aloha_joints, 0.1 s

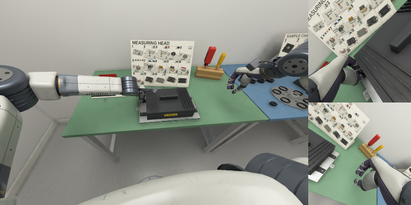R joints 128 105 -104 128 76 -83 34, 394 -456 188, 0 1 -100, 98 -20 0, 14, tips 15 33 125, 24 61 125, 7 62 125, -10 40 66, -21 39 59. L joints 97 17 -110 99 55 -57 77, 563 -41 34, 0 0 -100, -94 35 0, 1, tips 15 -39 125, 24 -56 126, 7 -54 125, -10 -41 62, -21 -39 56. Torso joints 618. Base. Head -13 49. Camera 126 -18 506, 64 -15 -76, -23 -97 0
[1.691, 0.291, -1.923, 1.727, 0.967, -1.000, 1.351, 0.01, 0.015, -0.039, 0.125, 0.024, -0.056, 0.126, 0.007, -0.054, 0.125, -0.010, -0.041, 0.062, -0.021, -0.039, 0.056, 2.237, 1.839, -1.816, 2.238, 1.319, -1.453, 0.594, 0.14, 0.015, 0.033, 0.125, 0.024, 0.061, 0.125, 0.007, 0.062, 0.125, -0.010, 0.040, 0.066, -0.021, 0.039, 0.059, 0.618, 0.000, 0.000, 0.000, -0.228, 0.856]

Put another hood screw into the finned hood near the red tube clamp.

[1.692, 0.291, -1.923, 1.727, 0.967, -1.000, 1.351, 0.08, 0.015, -0.035, 0.125, 0.024, -0.060, 0.126, 0.007, -0.059, 0.125, -0.010, -0.041, 0.063, -0.021, -0.039, 0.056, 2.237, 1.839, -1.816, 2.238, 1.319, -1.453, 0.594, 0.14, 0.015, 0.033, 0.125, 0.024, 0.061, 0.125, 0.007, 0.062, 0.126, -0.010, 0.040, 0.067, -0.021, 0.039, 0.059, 0.618, 0.000, 0.000, 0.000, -0.228, 0.856]
